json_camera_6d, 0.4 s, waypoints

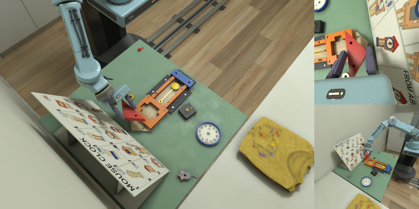R -126 41 847, 55 77 34, -68 64 -35, 49. Base. Camera 1610, 1 -46 -89
{"arm": {"position": [-0.126, 0.041, 0.847], "rotation": [0.487, 0.039, -0.872, -0.681, 0.642, -0.352], "gripper": 0.049}, "base": [0.000, 0.000, 0.000]}

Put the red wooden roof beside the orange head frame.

{"arm": {"position": [-0.098, 0.070, 0.842], "rotation": [0.491, 0.035, -0.871, -0.675, 0.647, -0.355], "gripper": 0.039}, "base": [0.000, -0.001, 0.000]}
